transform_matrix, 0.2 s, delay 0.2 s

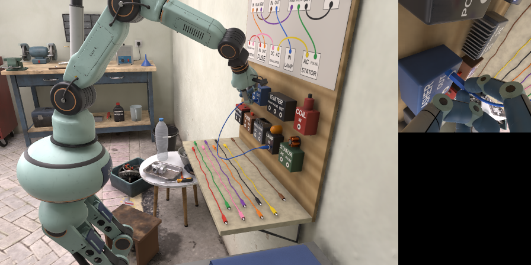R 624 -23 272, 42 38 -82, -89 3 -45, 17, tips 0 28 100, 9 3 142, -10 3 143. Base. Camera 329 -1035 547, 9 92 -37, 100 -9 1
matrix: 0.150 -0.894 0.421 0.624 -0.923 0.027 0.384 -0.023 -0.355 -0.446 -0.821 0.272; gripper: 0.017; thumb: 0.000 0.028 0.100; index: 0.009 0.003 0.142; middle: -0.010 0.003 0.143
base: 0.000 0.000 0.000

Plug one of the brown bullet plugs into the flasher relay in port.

matrix: 0.150 -0.894 0.422 0.625 -0.923 0.027 0.385 -0.022 -0.355 -0.447 -0.821 0.271; gripper: 0.033; thumb: 0.000 0.028 0.101; index: 0.020 0.011 0.145; middle: -0.020 0.011 0.145
